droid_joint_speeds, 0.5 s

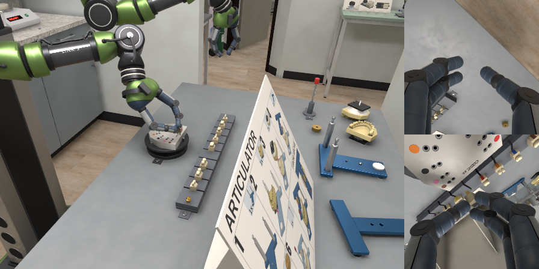R joints -41 3 92 -37 -99 -7, 525 -12 99, 73 2 -68, 38 82 43, 1, tips 0 -10 146, 12 12 147, -12 4 144. L joints 22 11 100 -9 -72 -167, 549 425 164, 0 0 -100, 82 57 0, 22, tips 0 20 145, 12 -19 147, -12 -19 147. Torso joints 819. Base. Camera 773 -628 500, -23 81 -54, 96 28 2

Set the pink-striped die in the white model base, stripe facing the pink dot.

[-0.01, 0.04, 0.00, 0.31, -0.09, 0.68, 1.00, 0.000, 0.000, 0.000, 0.000, 0.000, 0.000, 0.000, 0.000, 0.000, 0.00, 0.00, 0.00, 0.00, 0.00, 0.00, 0.82, 0.000, 0.000, 0.000, 0.000, 0.000, 0.000, 0.000, 0.000, 0.000, 0.000, 0.000, 0.000, 0.000]
